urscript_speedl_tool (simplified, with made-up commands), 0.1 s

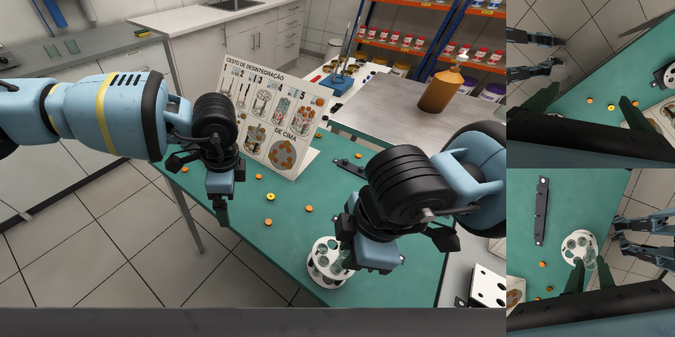R 176 407 159, 0 100 0, -16 0 -99, 23. L -59 411 290, 1 100 0, 1 0 100, 110. Base. Head 0 47. Camera 561, 0 73 68, 100 0 0

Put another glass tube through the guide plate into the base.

right: speedl(in_tool([0.001, 0.001, 0.014, 0.00, 0.00, 0.00]), a=5)
right: rq_move(255)
left: speedl(in_tool([0.000, 0.000, 0.000, 0.00, 0.00, 0.00]), a=5)
left: rq_move(0)
set_base([0.000, 0.000, 0.00])
set_head([0.00, 0.00])
